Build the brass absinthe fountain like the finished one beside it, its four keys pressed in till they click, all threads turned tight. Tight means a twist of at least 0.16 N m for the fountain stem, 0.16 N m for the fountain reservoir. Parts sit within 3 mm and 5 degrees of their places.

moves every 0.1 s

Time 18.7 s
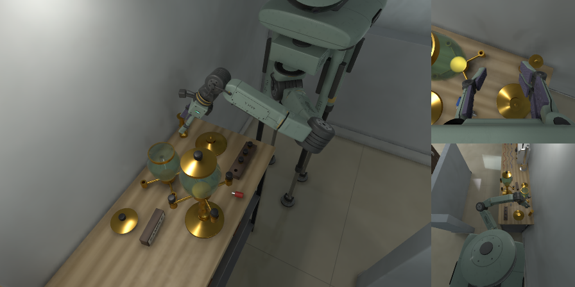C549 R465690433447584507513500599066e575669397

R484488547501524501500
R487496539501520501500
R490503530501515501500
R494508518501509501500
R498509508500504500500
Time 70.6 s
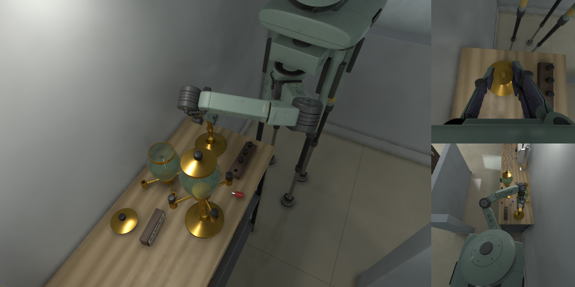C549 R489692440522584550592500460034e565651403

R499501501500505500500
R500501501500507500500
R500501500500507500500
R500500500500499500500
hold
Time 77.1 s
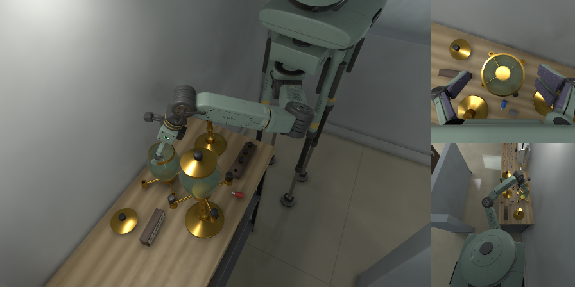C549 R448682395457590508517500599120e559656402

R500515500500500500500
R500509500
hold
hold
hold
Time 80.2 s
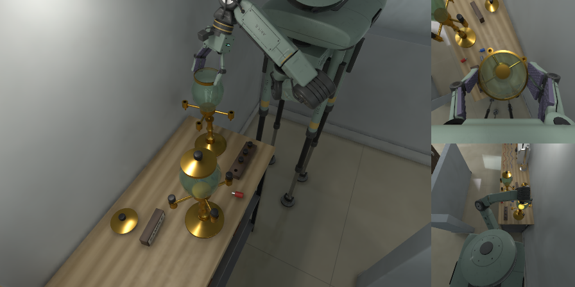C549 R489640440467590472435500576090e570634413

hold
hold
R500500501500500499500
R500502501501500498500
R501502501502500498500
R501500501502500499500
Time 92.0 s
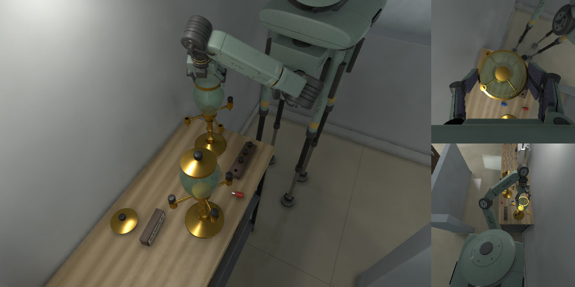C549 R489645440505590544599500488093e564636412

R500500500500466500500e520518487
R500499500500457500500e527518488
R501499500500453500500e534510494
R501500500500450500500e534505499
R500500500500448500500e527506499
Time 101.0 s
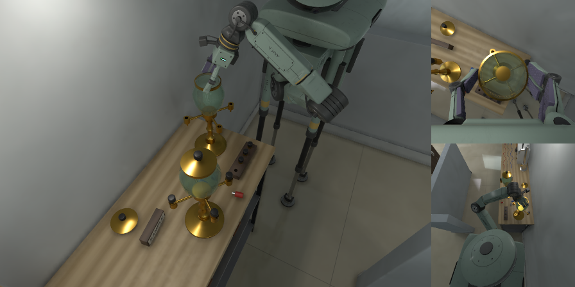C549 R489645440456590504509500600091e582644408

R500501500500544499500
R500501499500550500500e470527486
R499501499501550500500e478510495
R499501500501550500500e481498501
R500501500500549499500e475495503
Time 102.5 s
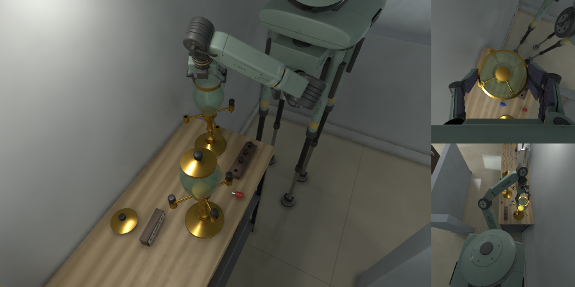C549 R489646440505590544599500489092e564636412

R500501500499465500500e521517487
R500500500500455500500e527519488
R500499500500450500500e532514493
R500499500500448500500e532508497
R500499501500448500500e525506499
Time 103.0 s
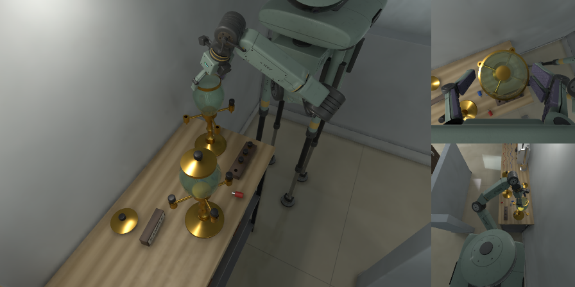C549 R489646440469590530569500573104e579643408

R500500500500448500500e519502501
R500500500500449500500e513496504
R500500500500452500500e505492506
R500500500501461500500e499491506
R500500500501475500478e494495502
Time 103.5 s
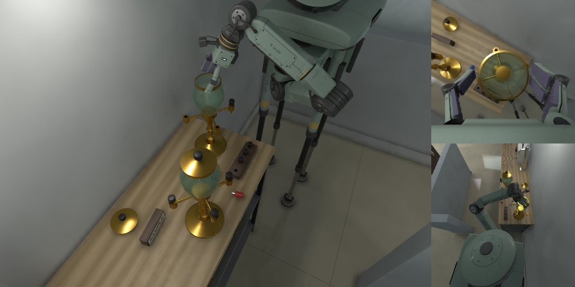C549 R489646440456590496491500600104e584640410

R500500500500496500500
R500500500500516500500e488518487
R500500500500533500500
R500501499500545500500
R500501499500551500500e470528486
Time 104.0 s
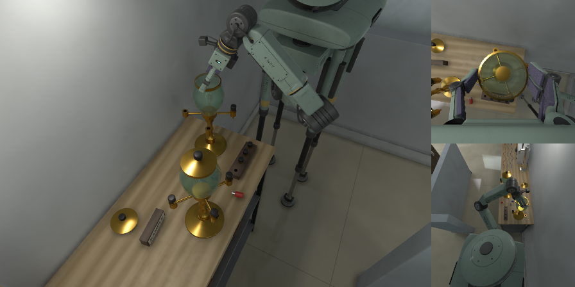C549 R489646440460590517540500592092e576651403

R500501499500552499500e476513494
R500501499500553499500e479499501
R500501499500550500500e475495503
R500501499500548500500e475490506
R500501499500545499500e490468516
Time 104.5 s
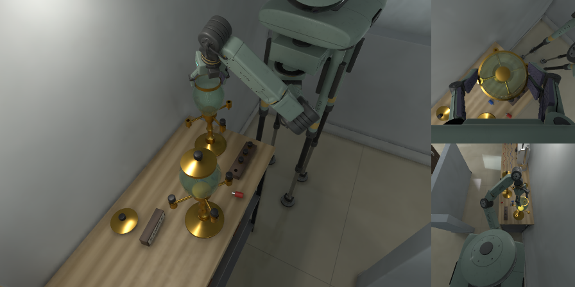C549 R489646440492590544598500518092e562652403

R500501499500536500500e504455523
R500500499500526500500e508457525
R500500499499516500500e505470519
hold
hold
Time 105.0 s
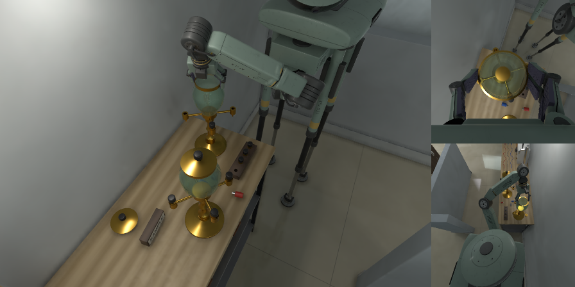C549 R489646440507590544599500483091e563636412

R499500499500491500513e505505496
R499501499500480500500e510512491
R499501498499468500500e518517488
R499501498499459500500e526516489
R500501498500453500500e531513492
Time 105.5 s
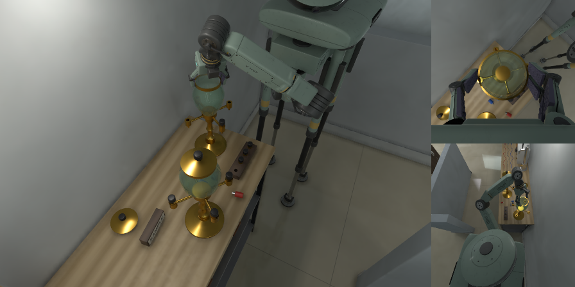C549 R489646440485590541593500536094e571641408

R500500498500450500500e531511495
R500499500500451500500e526507499
R500499501500451501500e521503501
R500500500500450501500e516498503
R500500500500450500500e509493505
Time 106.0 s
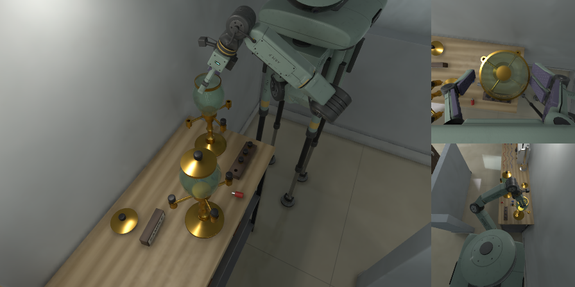C549 R489646440458590511526500597105e584644408

R500500500500453500500e502487508
R500500501500456500500e498484510
R500500500501465500500e492488507
R500500500501477500477e491492504
R500500500500498500500
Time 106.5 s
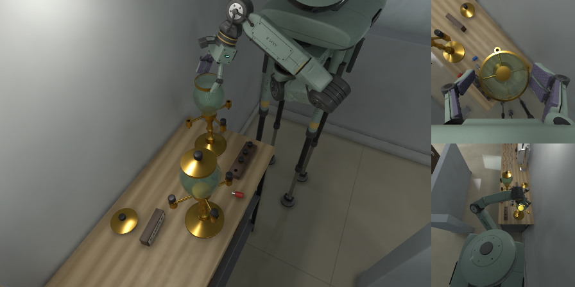C549 R489646440459590485465500594103e582637412

R500500500500518500500
R500500500500536500500
R500500499500548500500
R500501498500554500500e475535481
R500501498500555499500e479521490
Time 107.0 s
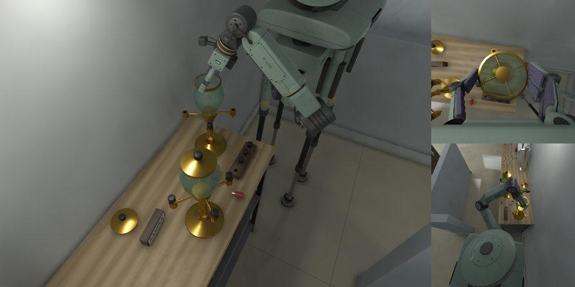C549 R489646440458590514533500594092e574652402

R500501498500554499500e483507497
R500501498500552500500e482498501
R500501498501540500500e484495503
R500501498500529500500
R500501498500515500500
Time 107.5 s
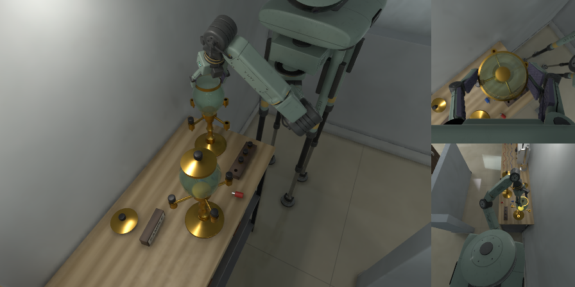C549 R489646441484590541593500537092e564654402

hold
R500501497
R500501497499500499500
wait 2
R500500499500500500500
hold
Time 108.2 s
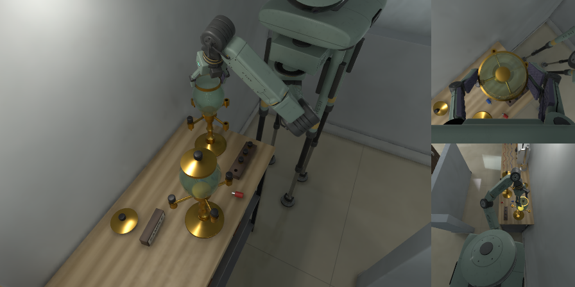C549 R489646441484590542594500535092e562654402

R500500499
hold
R500500500
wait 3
R500500499500499500513
R500500498500491499500
R500501497500483499500
R500500498500474500500
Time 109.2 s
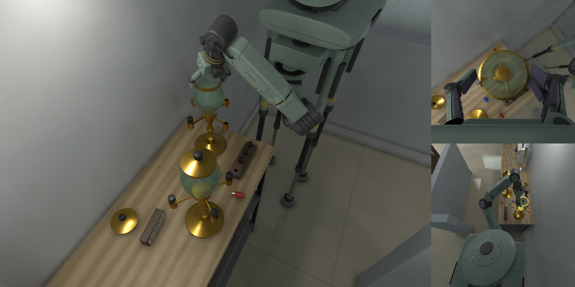C549 R489646440480590539589499546104e566653402

R500500500500469500500
R501500501500472500500
R500500500500481500477
R500500499500498500500
R500500500500515500500
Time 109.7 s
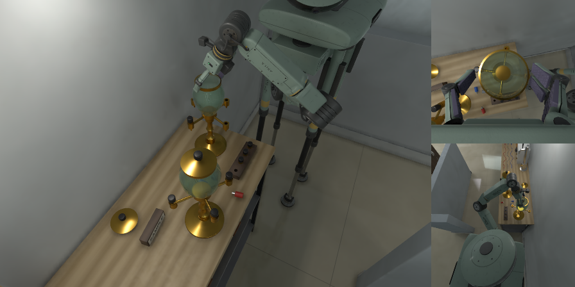C549 R489646440467590529565500576101e577648405

R499500500500529500500
R499500500500537500500
R499501499500534500500e469508498
R499501499500525500500e485497503
R499501499500512500500
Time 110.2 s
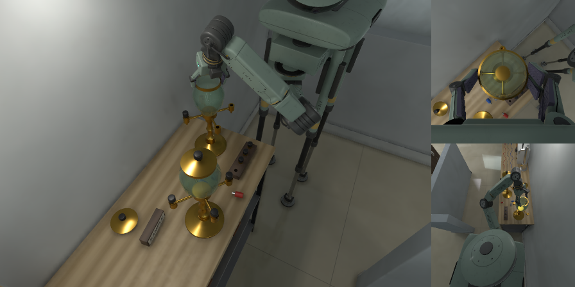C549 R489646440487590542595500530091e562652403

R500501499500504500500
hold
hold
R499500500500500500513
hold
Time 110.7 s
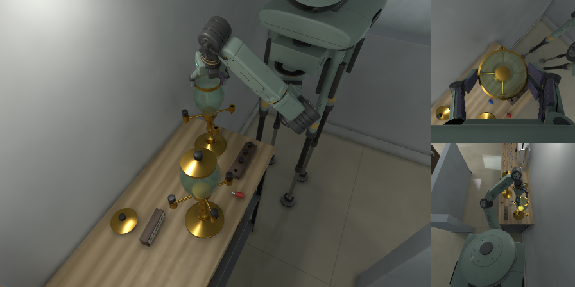C549 R489646440489590543596500527092e562652403

R500499500
hold
hold
hold
hold
R500492500
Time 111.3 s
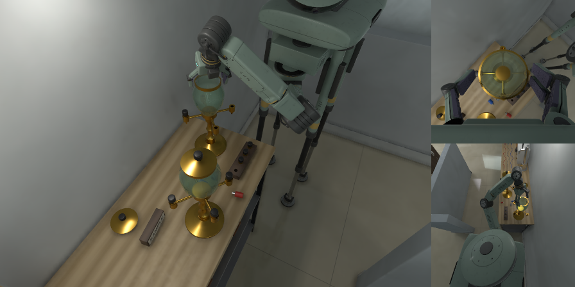C549 R489646440489590543596500527105e562652403

R502485499500499500500
R507486496501497501500
R515491491502494501500
R526497483505491501500
R536502477507488502460e545516492
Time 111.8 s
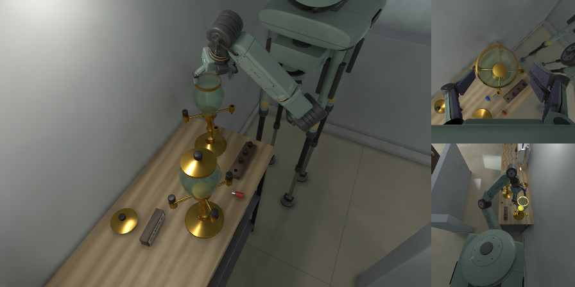C549 R495640436484588545594500535105e569651403

R540506475507490502460e553515496
R538510477507495501460e550512501
R531518483506503500460e540511503
R524526490504509499460e531508504
R520538497502511499460e530509505
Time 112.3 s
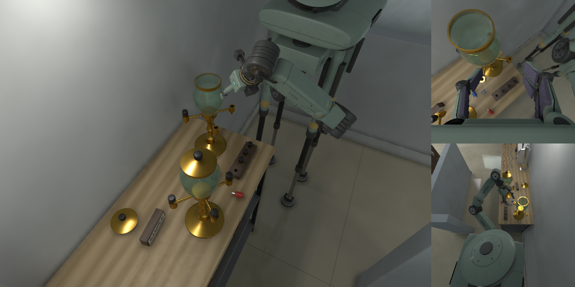C549 R514648426480582554592497538075e593658403

R519549502500511499466e531514505
R518555506499509499500e533513508
R516556507498507500500e533517508
R515554508498505501500e526526504
R515555508498504501500e522532503
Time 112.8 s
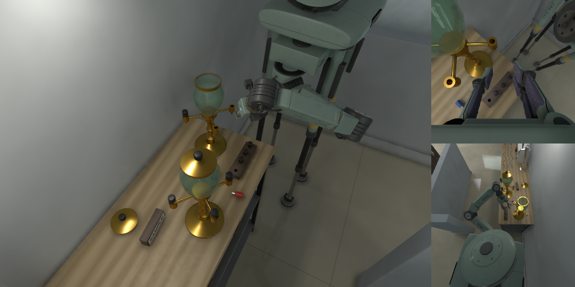C549 R523677429489583555597498524041e610668406

R515555507498504500500
R513552507498503500500
R510544506498502501500
R508537505498501501500e514522507
R505525503
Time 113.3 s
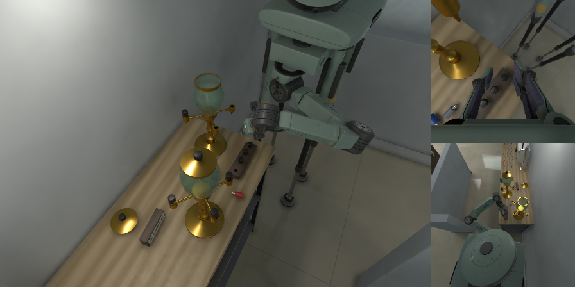C549 R530704432490584553598500519041e619685409

R502514501
R500506500
hold
hold
hold
hold
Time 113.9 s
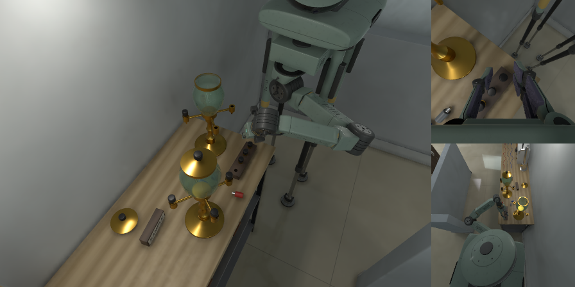C549 R530708433490585552598500519041e620688410

R501506498499501500500
R502513496e504499503
R502519496500501500500e509493506
R501521498500500500471e508499505
R500517499500500500500e503506501
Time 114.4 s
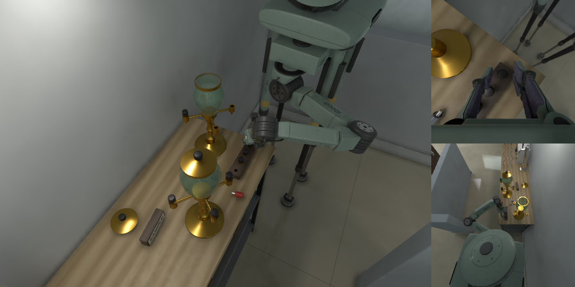C549 R531716431491585552598500518040e623687411

R500510500e501505500
hold
hold
R500500500
hold
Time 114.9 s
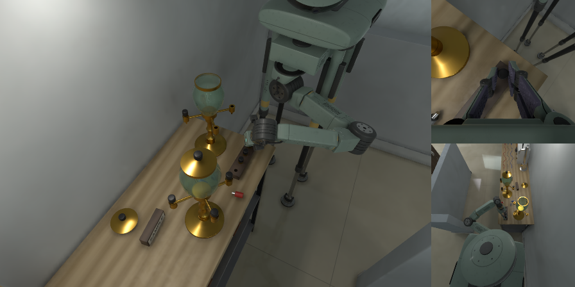C549 R531718431491585552598500518021e623689411

hold
R500489500
R499477502499500500500
R497470508497501500500
R494466513495502501500
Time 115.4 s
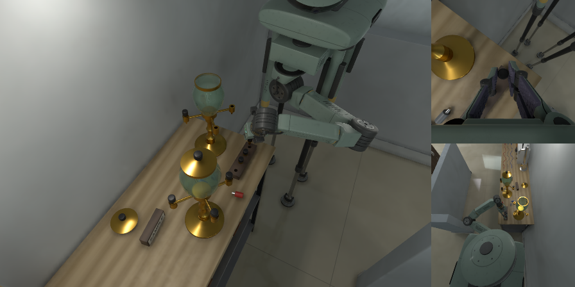C549 R530707434491587549599501517021e622684411

R491465510494500501500e491469498
R489467501495496500500
R488467484496490499500
R487468468498485499500
R485469455500482499500
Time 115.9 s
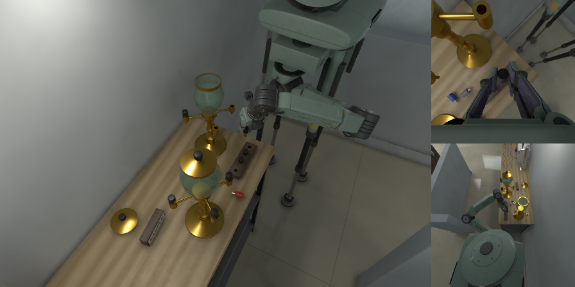C549 R523689426485590541595501533021e617668410

R482471451501482499500e486479498
R478471454503485499500e479479495
R475471462503490500500e472481492
R470472478503499501500e465484490
R465473494503506502500
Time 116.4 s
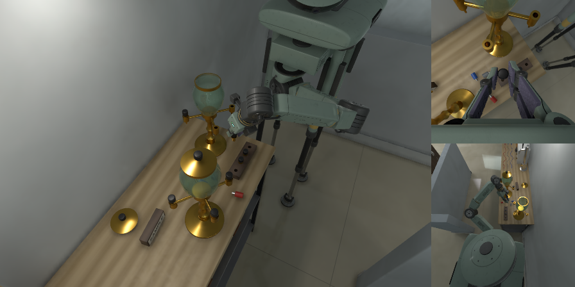C549 R510673407479588543588498547021e603657407

R466478508503512503500
R469481515503514503500
R479490514502511502500
R487497510502508501500
R495501505
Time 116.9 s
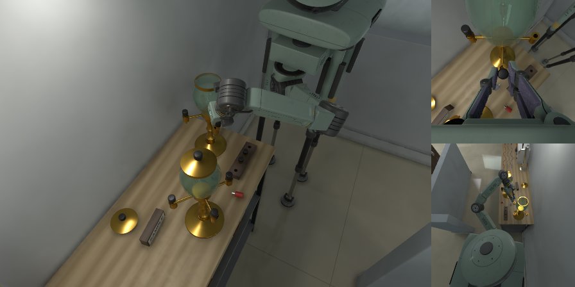C549 R498666413485585550596500529021e585655403

R499501501
hold
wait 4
R499500501
R498500503
R498500505
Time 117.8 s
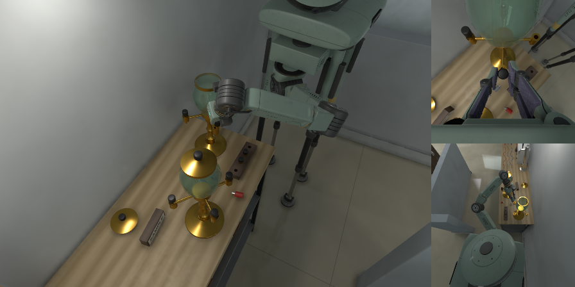C549 R497667414485585551596500529021e584656402

R498500506
R498501505
R498501505
R498501505
R498502504
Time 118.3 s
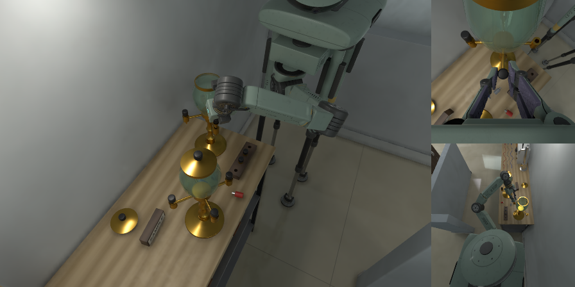C549 R496667417485585551596500529021e584655402

R499503503
R500505501
R500506500
R500506500
R500505500
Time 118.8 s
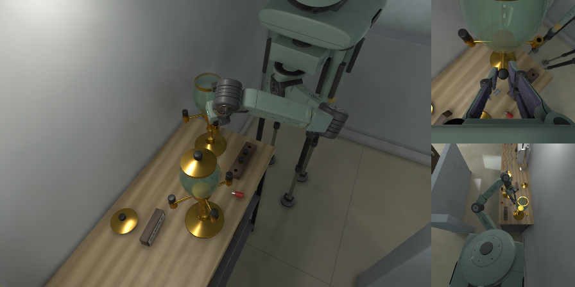C549 R496670417485585551596500529021e585657402

R500505500e503499501
R500505500
R500505500
R500506500
R500505500
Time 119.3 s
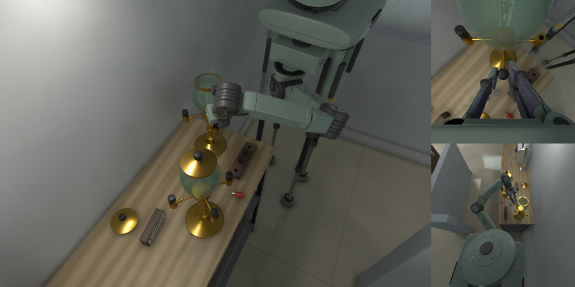C549 R496673418485585551596500529021e586657402

R500504500
R500504500
R500505500
R500506500
R500507500
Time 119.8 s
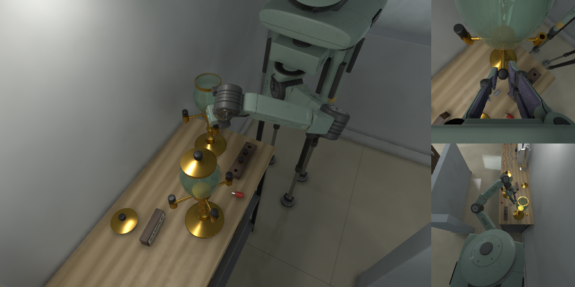C549 R496674417484585551596500529021e586658402

R500508500
R500500500
hold
hold
R500500500500500500500
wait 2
R500499500
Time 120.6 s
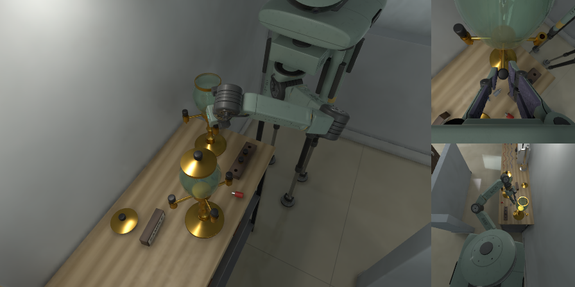C549 R496674417485585551596500529021e586658402

R500498500
hold
hold
R500498500500500500511
R500499500
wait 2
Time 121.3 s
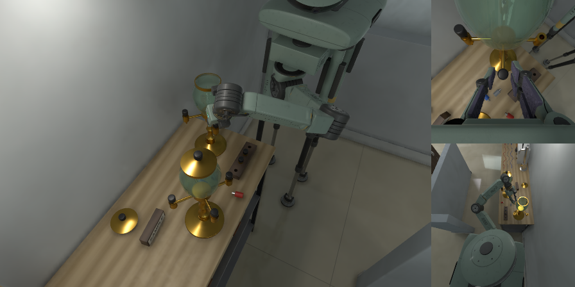C549 R496673418485585551596500529032e586658402

hold
hold
R502492494
R505486489
R508488489500501499500
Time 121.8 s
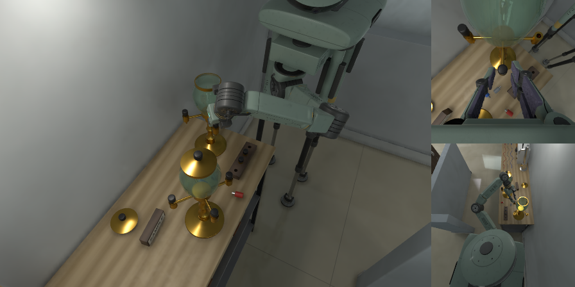C549 R497670414485585551596500529032e586657402

R513495492499503499509
R523507497498506498500
R534521502498509497500
R538534507498511498500e535509506
R539544511499511499500e540510509
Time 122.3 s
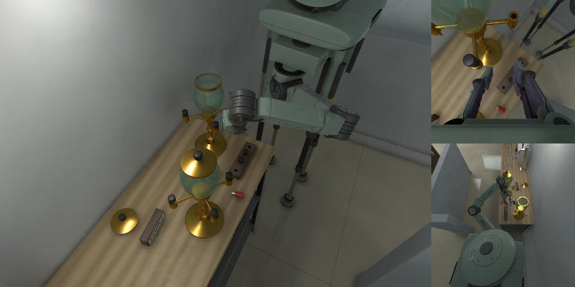C549 R513680415495587549599497515041e595660403

R535549514501510501500e540511511
R528551515502509502500e534516509
R520546514502507501500e523523504
R513540511502505501500e517524502
R507529506502502501500
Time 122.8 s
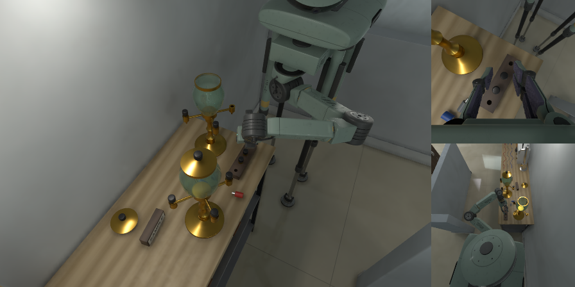C549 R525705422499585553600500501041e612670407

R503518503501501500500
R500508501
R500502500
hold
hold
hold
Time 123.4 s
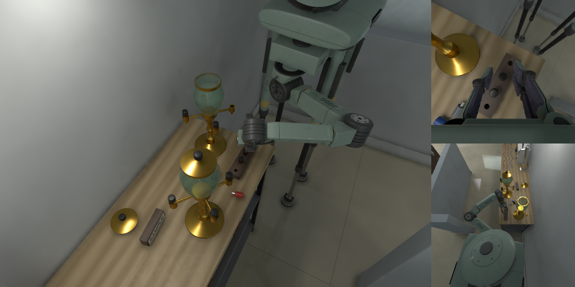C549 R525708422500585553600500501041e613673407

R500506498
R500513497
R500519497
R500521499500501500471
R500516500
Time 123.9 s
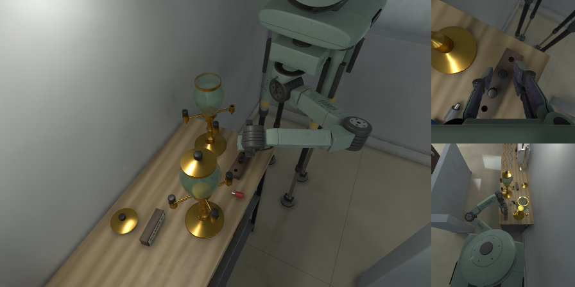C549 R525715421500585553600500500041e613678406

R500510500
hold
hold
hold
R500489500
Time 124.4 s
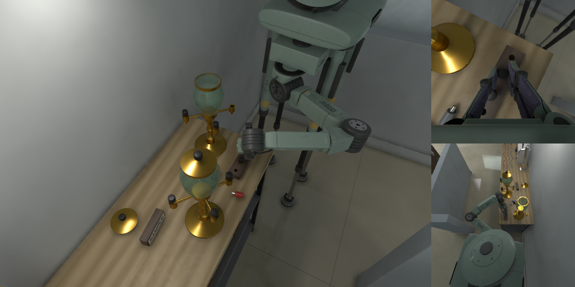C549 R525718421500585553600500500021e613679406

R499476500500499500500e500484502
R498461501500498500500
R497448502501496500500
R495441504502495501500e494471504
R494438505502495501500e493467506
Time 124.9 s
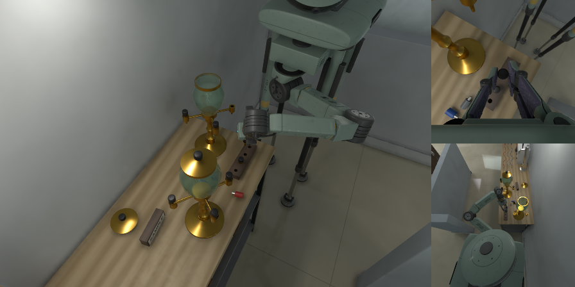C549 R524698422497585553600500505021e611667408

R494438505501495500500e492467507
R494436506501494500500e491467508
R493436507502492501500e491466510
R493436508502491501500e491467512
R492437510501490500500e486475507
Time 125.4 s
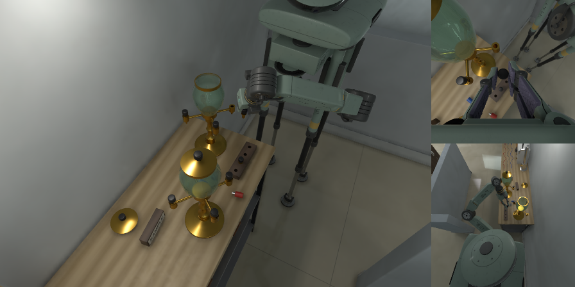C549 R521660426488583554598502519021e607648413

R491439512501489500500e481485500
R489439514501487500500e479487499
R489440517501484500500e479484502
R487444522501480499500e479483504
R485449526500476498500e478484504
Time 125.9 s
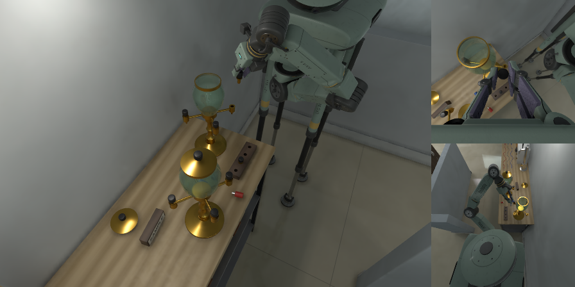C549 R515628434475583549589501545021e596639414

R483456531500470498500e483482508
R483465535500466497500e484484508
R484479537500463497500e482491502
R485494536501461497500e479498497
R489510530502461498500e487501497
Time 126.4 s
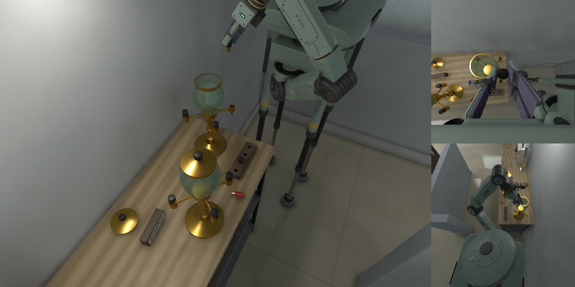C549 R506613453455586525544497590021e585632417

R494522523502463498500e499502498
R501536513501466499500e516503500
R506547504500469500500e531506503
R510554495500473500500
R513558489499477500500
